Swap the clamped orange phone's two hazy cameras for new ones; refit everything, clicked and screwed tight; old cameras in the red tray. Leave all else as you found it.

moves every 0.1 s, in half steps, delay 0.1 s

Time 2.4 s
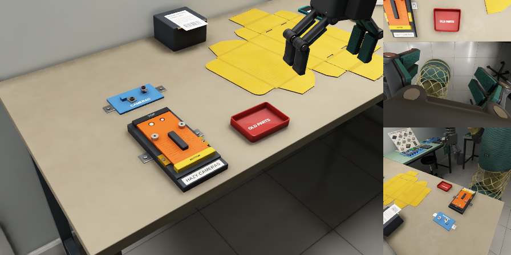C540 R557579389499600500595501532112e657472343

hold
R484504498500498500500
R460512497500494500500
R431524498500490500500
R407532497500488500500e417522530
R395534496500488500500e407528533
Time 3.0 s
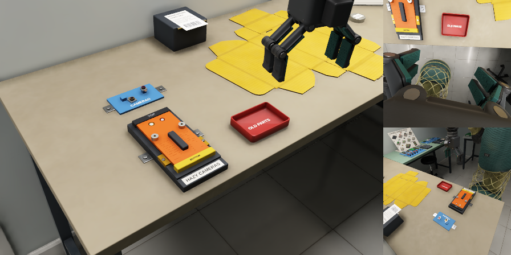C540 R546582389499600500593501538112e650473346

R394536495500486500500e404532527
R394536495500484500500e403534525
R391536495502484501500e405538523
R392536496502486501500e407542520
R394536495500486503500e409546517
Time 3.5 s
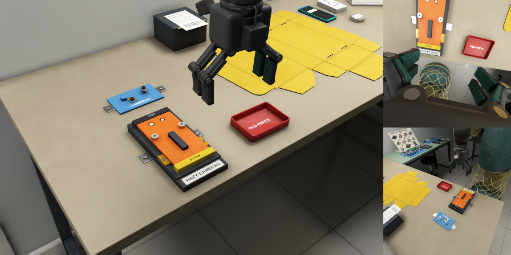C540 R517592387501600500587500550112e623483353

R408530495500488503500e422542511
R430522497502490501500e440534507
R458514499502494501500e464520505
R483504499
hold
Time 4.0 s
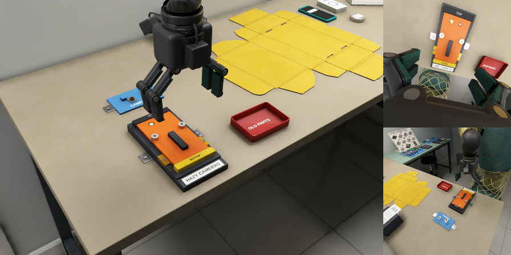C540 R498599387501600500582500557112e604493356

hold
R500500500
R504500501 B500500501
R509500502500502500500 B502500504
R510500500 B503500508
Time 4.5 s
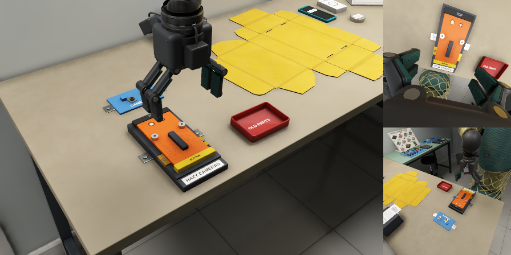C540 R498599387500600500582500557112e604493357

R513500500500502500500 B504500511
R520500500500504500500 B506500514
R527498501500504500500 B507500517
R532500504500504500500 B508500520
R535498507500506500500 B508500521
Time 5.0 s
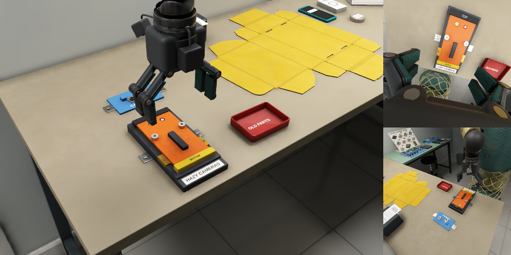C540 R495599384500600500581500559112e601490359

R541498509498506499500 B508500521
R544500511498508499500e535490507 B508500521
R545500514500508500500e536490505 B508500520
R544500515500508500500e535488504 B508500519
R542498514500508500500e532488504 B507500517
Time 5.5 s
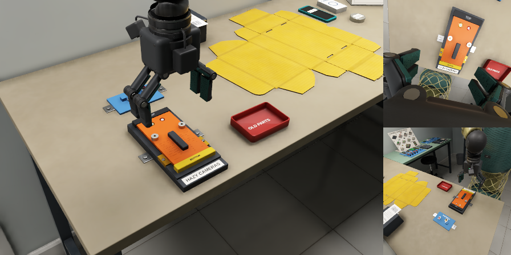C540 R493599383500600500580501560112e599487364

R538500513500506500500e529490505 B505500513
R534500515501506498500e525494504 B504500510
R528498513e520496503 B503500506
R520498513500504500500
R517500511
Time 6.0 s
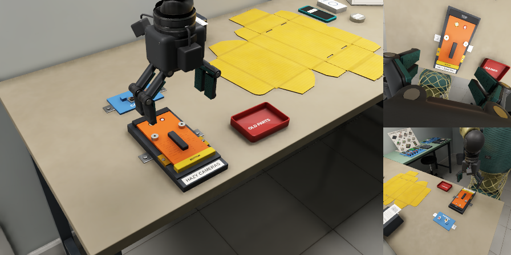C540 R495599385500600500581500559112e600484367

R512500507500502500500
R506500505
hold
hold
hold
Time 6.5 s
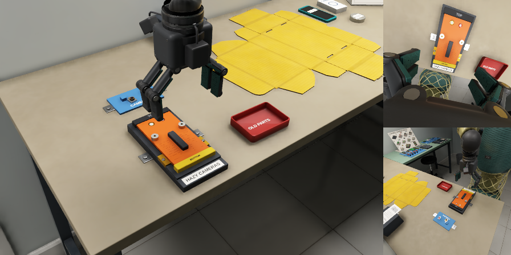C540 R498599387500600500582500558112e602484368

R500500500
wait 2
R507518490500500500493
R514538478
R520556470500498500500
R523564467
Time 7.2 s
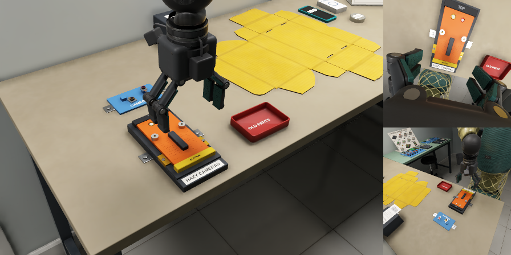C540 R500604384500600500582500558105e602484367

R525566467e488508503
R523564470e486510505
R516552479
R506540489500498500500
R502530497
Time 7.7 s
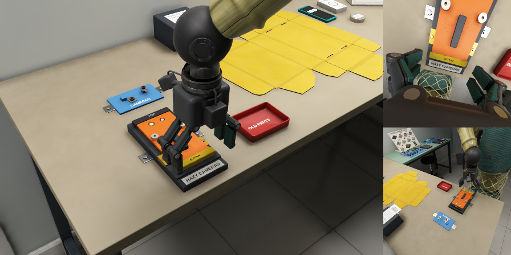C540 R505620377500600500581500558105e598486368

R500526500
R500514500
hold
hold
hold
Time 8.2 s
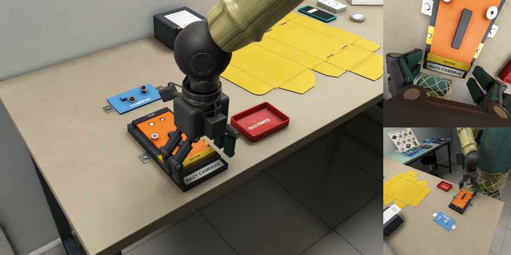C540 R505625377500600500581500559105e595488368

R500500500500500500474
hold
hold
hold
R500498500
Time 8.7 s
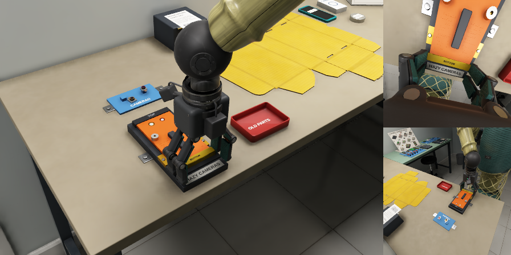C540 R505625377500600500581500559088e595487368

R500486500
R498470499
R498456499e521486496
R495460494e515490496
R475472481
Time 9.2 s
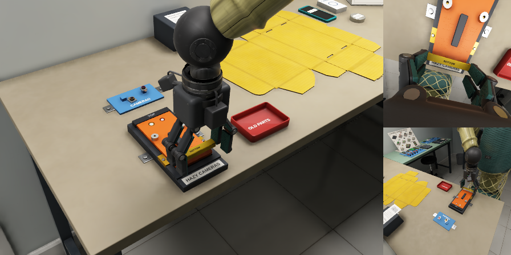C540 R505619376500600500581500559088e598485367

R452482461
R437494444
R430504440e438510473
R430510440e435516476
R432514444e438518476
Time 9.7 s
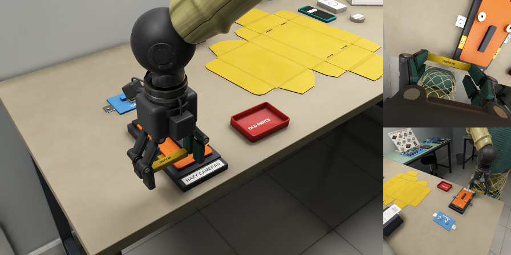C540 R490616364500600500581500559088e587485361

R445526453
R461538465
R481546483
R494546495
R501538498
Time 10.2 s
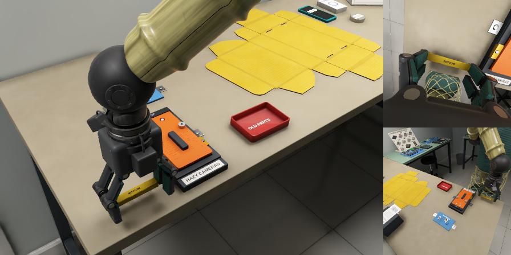C540 R479626355500600500581500559088e572491356

R500526500
R500512500
hold
hold
R500500500500500500517
hold
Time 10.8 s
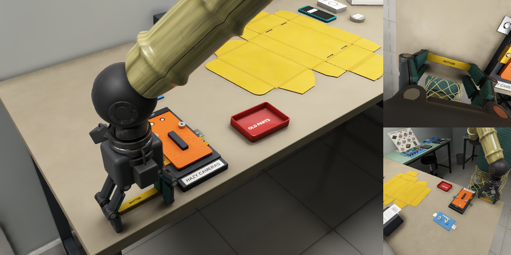C540 R479630354500600500581500559088e569493356

hold
hold
R500490500
R502470501e516490505
R502452511
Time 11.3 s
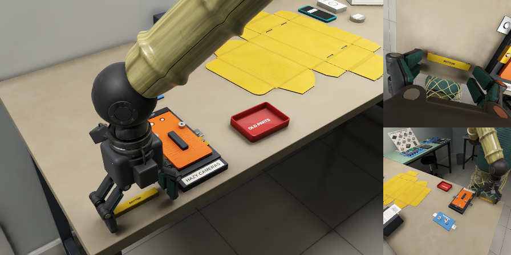C540 R479630354500600500581500559105e570493356

R503448530
R501458551
R503478575
R503492592e525524547
R505498596e522530550
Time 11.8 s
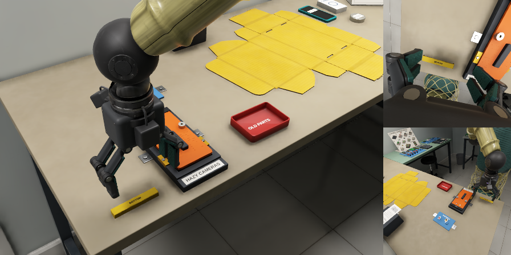C540 R480619366500600500581500559105e577491361

R505498596e519528545
R505498596e515526539
R505500596e514528538
R505500596e512530537
R505506586e507532533
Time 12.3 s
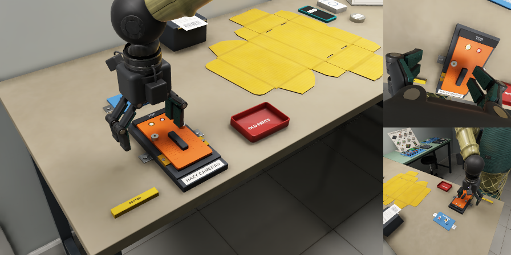C540 R481618393500600499581500559105e583499374

R504516571e502532527
R501528548e494530521
R500534520e490522513
R499528502
R500512497
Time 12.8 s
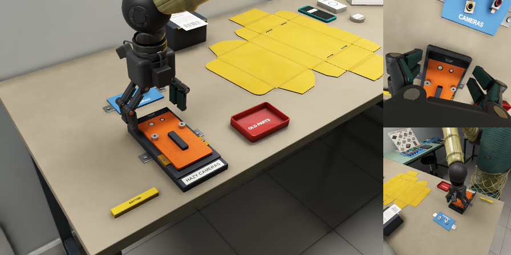C540 R482623409500600499581500559105e583508381

hold
R500500500500502500500
R500500500
hold
R500498500500500500474
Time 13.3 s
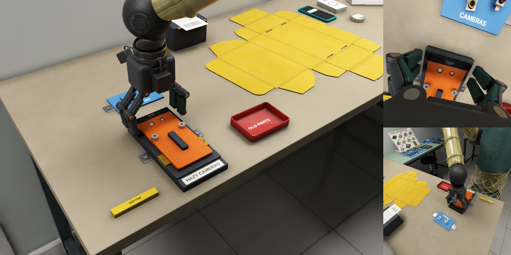C540 R482626409500600500581500558105e583508381

hold
R500500500
hold
hold
hold
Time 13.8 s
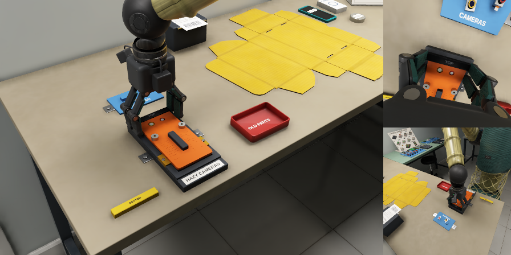C540 R482625409500600500581500558088e583508381

R501494498
R500478500
R500462500
R503452500
R514464511
R537478531
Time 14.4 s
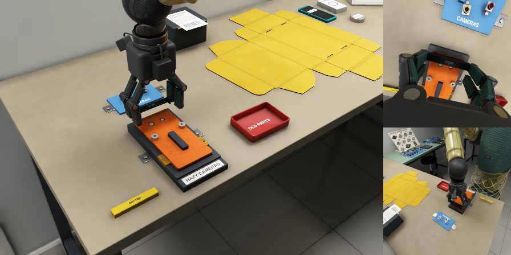C540 R482619409500600500581500558088e585505379

R559488545e553494523
R572498554e561498529
R573508556e559502528
R570512556e555504527
R564520548e543508523
